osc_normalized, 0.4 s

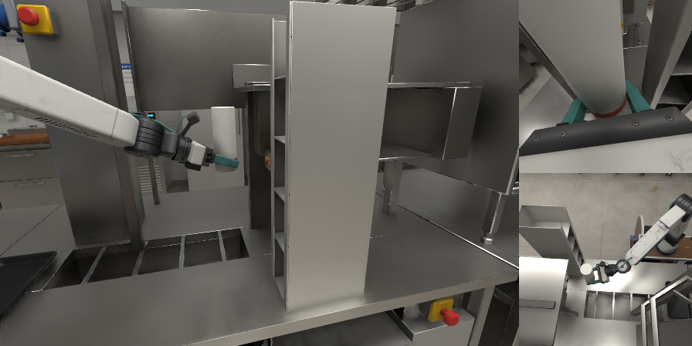R 665 -630 324, 24 -90 -36, -97 -26 1, 62. Camera -46 -549 500, 93 -22 -29, -24 -97 -2

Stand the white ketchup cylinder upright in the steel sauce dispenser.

[0.033, -0.178, 0.176, 0.008, -0.010, 0.011, 0.06]
